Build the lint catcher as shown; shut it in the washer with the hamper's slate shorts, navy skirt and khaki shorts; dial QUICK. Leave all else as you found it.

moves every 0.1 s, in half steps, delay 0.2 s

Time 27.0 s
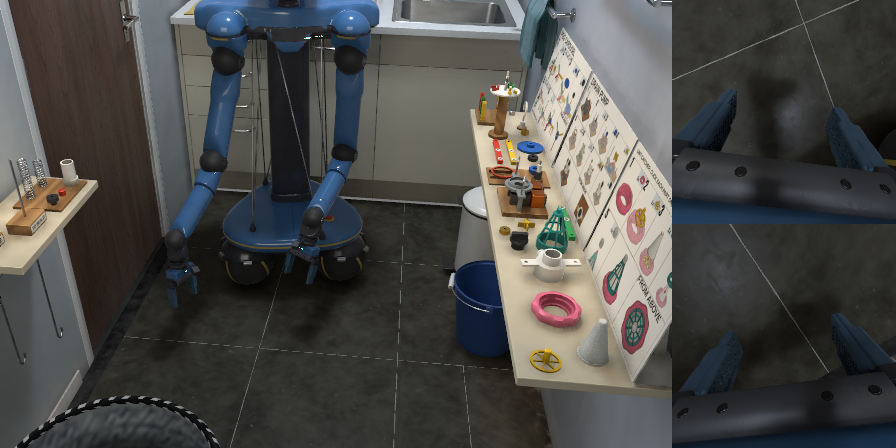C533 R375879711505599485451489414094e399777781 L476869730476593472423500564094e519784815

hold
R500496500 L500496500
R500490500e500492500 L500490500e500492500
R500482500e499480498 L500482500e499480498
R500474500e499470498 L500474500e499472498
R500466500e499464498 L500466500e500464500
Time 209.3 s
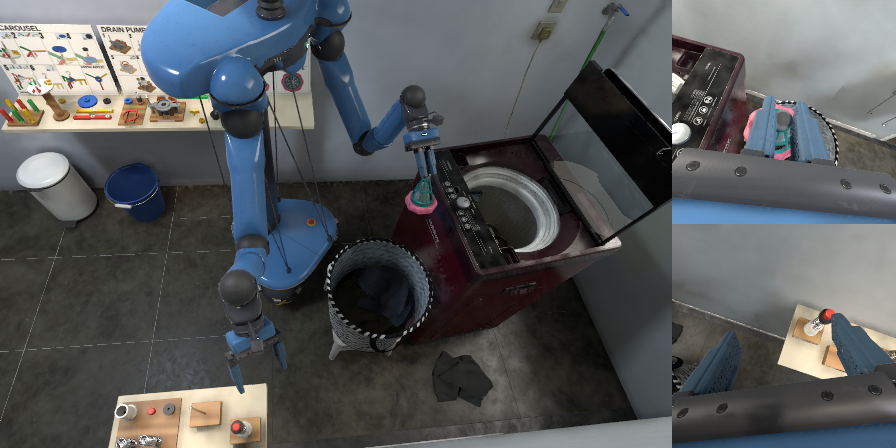C557 R473725290520577439417480448094e455739380 L583709431525553419405500470019e543751501

hold
hold
L527504539503492501500
L552512575505484502500
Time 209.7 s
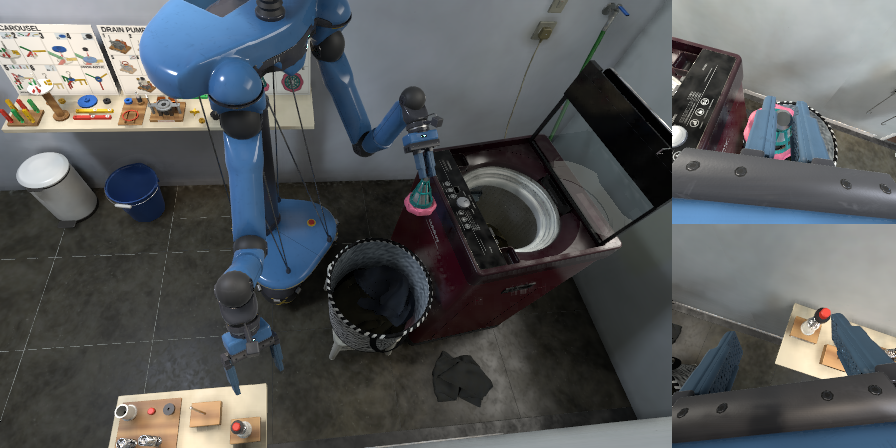C557 R472725290520577439417481448094e454739379 L582709430525553419404500470019e543751501

L561514586505480502500
L562514588507480502500
L561514586507480502500
L561514586507480502500
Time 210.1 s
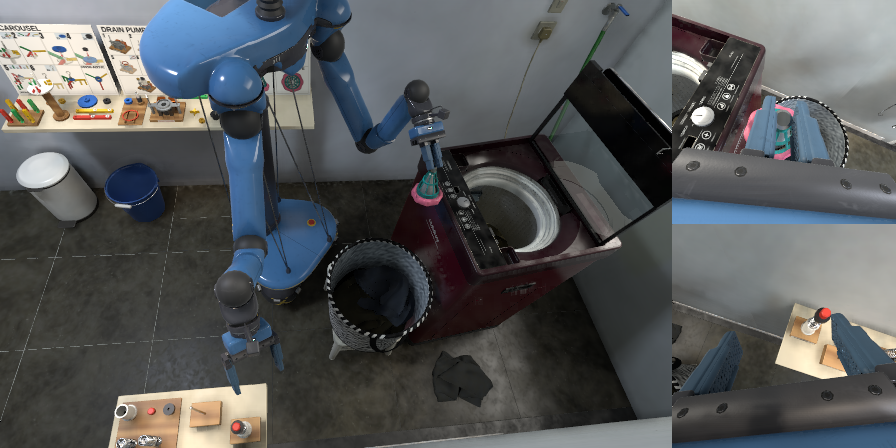C557 R472725290520577439417481448094e454739379 L592711443532556423408499461019e547752507

L559514587507480502500
L559514587507480502500
L561512586507480502500
L558514583507480502500
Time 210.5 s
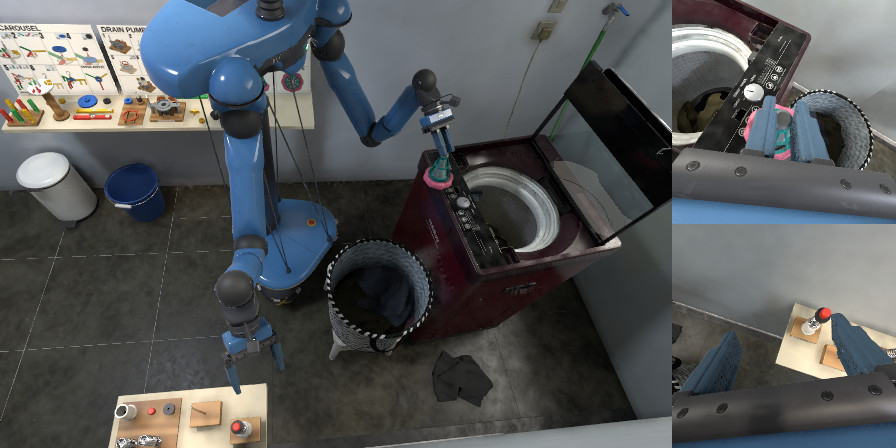C557 R472725290520577439417480448094e454739379 L605715462542560432415500448019e551752516

L547520570508484504500
L534526552508488505500
L518534527508494505500
L503538509508498505500
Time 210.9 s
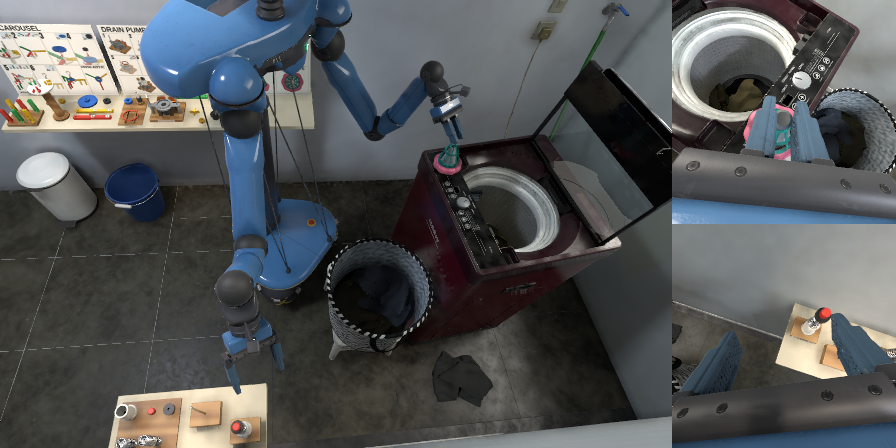C557 R472725290520577439417480448094e454739379 L618719480549564441423502437019e554752524

L499532503
L498522501
L498510501
hold
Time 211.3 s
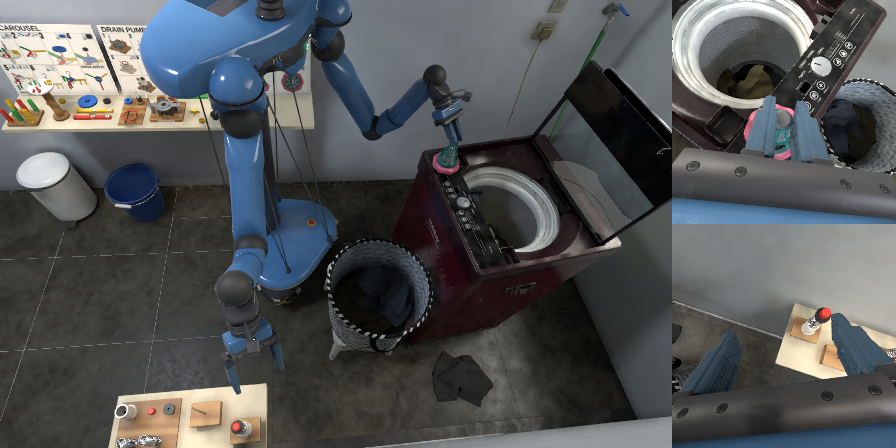C557 R472725290520577439417480448094e454739380 L620726484548569446424502435019e552754526

L500502500501500502500
hold
L500502500500500500534
hold
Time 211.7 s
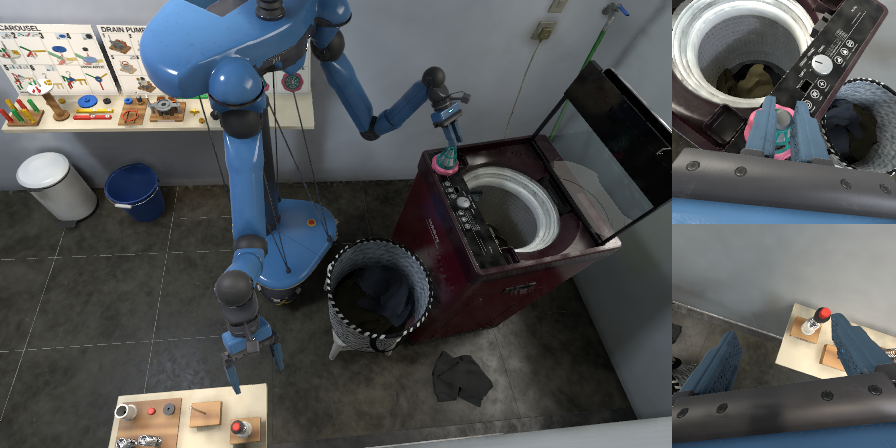C557 R472725290520577439417480448094e454739380 L620727484548569446424502434019e551755526

hold
L500502500501500502500
hold
hold
